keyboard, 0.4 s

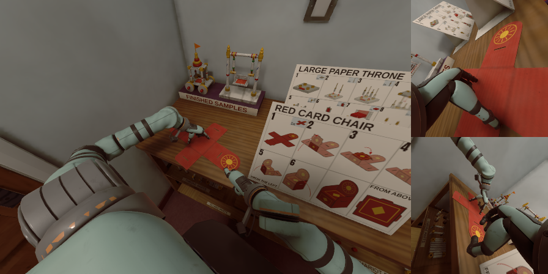R 41 486 190, -15 94 30, -43 -34 84, 18, tips 14 18 91, 14 61 92, 5 37 62. L -84 549 428, 0 100 1, -97 1 -22, 62, tips 11 12 103, 12 -89 104, 5 -37 62. Base. Head 39 44. Camera 558, -7 77 63, 100 10 0

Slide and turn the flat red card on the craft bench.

R> a2 f1 w3 L> d19 s42 e14 x3 thumb 2 -1 0
